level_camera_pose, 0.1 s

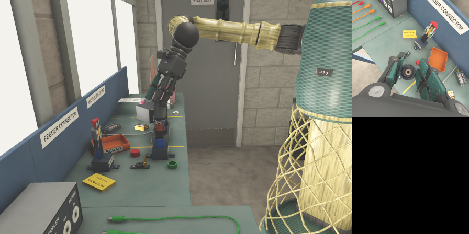R -69 222 838, -45 84 -31, -56 0 83, 37. Base. Camera 449, -1 33 94, 100 3 0
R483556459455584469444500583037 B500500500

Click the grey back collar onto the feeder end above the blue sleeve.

R487557465457584469441500581000
